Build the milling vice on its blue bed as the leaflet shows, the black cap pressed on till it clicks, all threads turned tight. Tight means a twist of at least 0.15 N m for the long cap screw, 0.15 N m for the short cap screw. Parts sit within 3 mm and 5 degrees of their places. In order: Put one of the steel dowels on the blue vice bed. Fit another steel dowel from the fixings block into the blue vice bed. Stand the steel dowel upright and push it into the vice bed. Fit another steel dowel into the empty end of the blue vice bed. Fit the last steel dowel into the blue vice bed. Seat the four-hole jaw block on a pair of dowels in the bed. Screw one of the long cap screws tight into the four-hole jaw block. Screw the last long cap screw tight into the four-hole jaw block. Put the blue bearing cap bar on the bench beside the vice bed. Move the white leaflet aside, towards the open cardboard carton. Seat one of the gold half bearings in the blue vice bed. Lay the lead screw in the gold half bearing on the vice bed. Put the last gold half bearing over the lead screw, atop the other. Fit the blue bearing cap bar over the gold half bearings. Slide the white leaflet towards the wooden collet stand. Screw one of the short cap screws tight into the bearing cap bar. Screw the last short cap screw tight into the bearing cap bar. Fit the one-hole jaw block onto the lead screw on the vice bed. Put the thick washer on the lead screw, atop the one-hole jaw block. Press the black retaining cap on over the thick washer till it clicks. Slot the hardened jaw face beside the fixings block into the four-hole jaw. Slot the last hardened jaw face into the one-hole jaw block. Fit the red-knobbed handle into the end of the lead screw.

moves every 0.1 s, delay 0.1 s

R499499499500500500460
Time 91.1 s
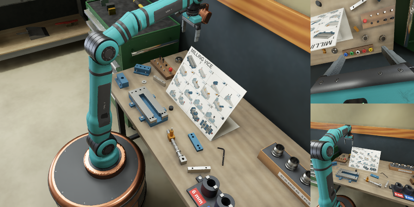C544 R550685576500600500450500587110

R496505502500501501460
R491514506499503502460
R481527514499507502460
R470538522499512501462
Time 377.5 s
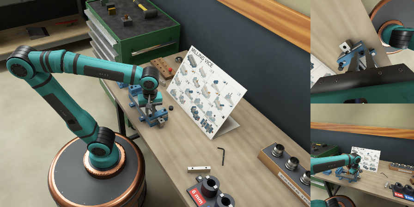C544 R496737473500600499404500472019

R500499500500447500500
R500499500500469501500
hold
hold
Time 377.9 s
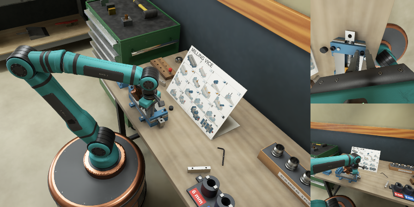C544 R496737473501600500442500419019

hold
hold
R499499499500504500482
R499499499500510499500
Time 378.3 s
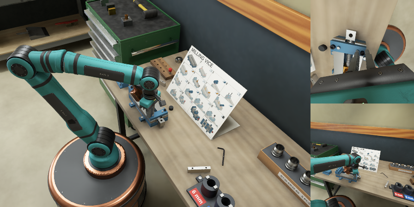C544 R496737473500600500443500418019

R500500499500529499500
R500500500500548500500
R500500500500563500500
R500500500500569500500
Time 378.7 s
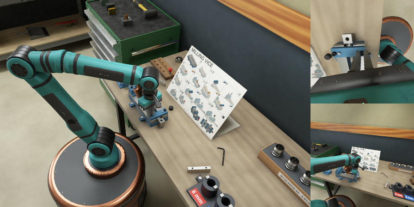C544 R496737473500600499418500443011

R500500499500571500500
R499500499500571500500
R499500499500571500500
R499500499500571500500
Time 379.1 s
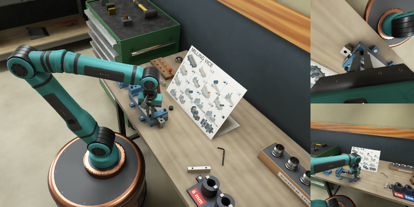C544 R496737473500600500402500521011

R499500500500572500500
R499500500500572500500
R499500500500572500500
R499500500500571500500
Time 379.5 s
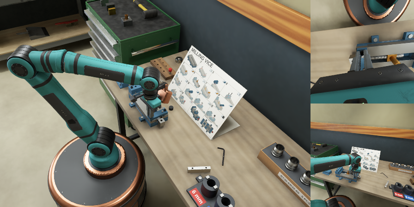C544 R496737473500600500449500586011

R499500500500571500500
R499500500500571500500
R499500500500572500500
R499500500500572500500
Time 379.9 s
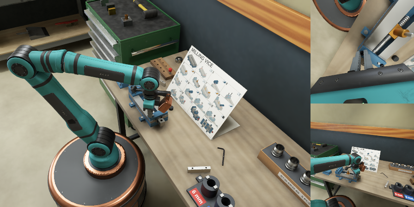C544 R496737473500600500528500596011

R499500500500572500500
R499500500500571500500
R499500500500571500500
R499500500500571500500
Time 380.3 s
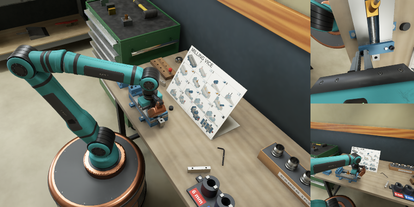C544 R496737473500600500590500544011

R499500500500571500500
R499500500500571500500
R500500500500572500500
R500500500501572500500
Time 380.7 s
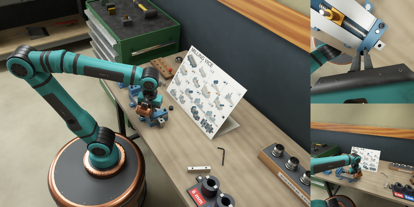C544 R496737473501600500594499465011

R500500500501570500500
R500500500501553500500
hold
R500499500500512500500
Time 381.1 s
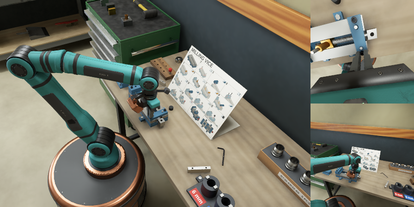C544 R496737473501600500547499412011

hold
hold
hold
R500499500500497500510
R500499500500490500508
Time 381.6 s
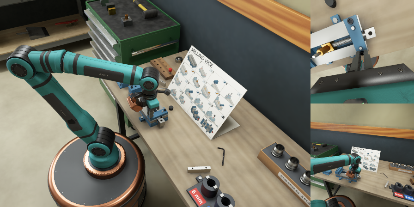C544 R496737473501600500541499409011

R500499500500471500500
R499500500500451500500
R499500499500437500500
R499500499500431500500
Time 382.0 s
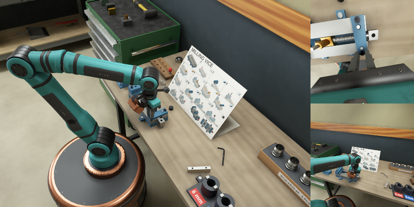C544 R496737473501600500564500423019

R500499499500429500500
R500499500500429500500
R500499500500429500500
R500499500500429500500
